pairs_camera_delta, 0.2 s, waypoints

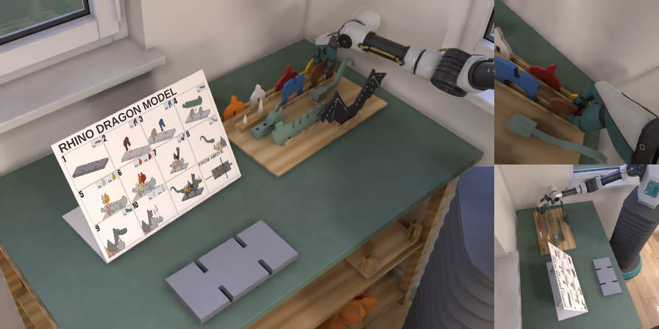R 232 -296 1868, -3 72 70, -68 -53 51, 5, tips 15 36 125, 24 56 126, 7 56 125, -10 41 63, -22 40 57. Base. Camera 1152, 3 -72 -70

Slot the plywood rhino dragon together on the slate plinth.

position x=+0 y=-1 z=-1 grip=-5 thumb thumb_x=+0 thumb_y=+4 thumb_z=-1 index index_x=+0 index_y=-1 index_z=+0 middle middle_x=+0 middle_y=-2 middle_z=-1 ring ring_x=+0 ring_y=+0 ring_z=+0 little little_x=+0 little_y=+0 little_z=+0 | base forward=+0 left=+0 turn_left=+0.0
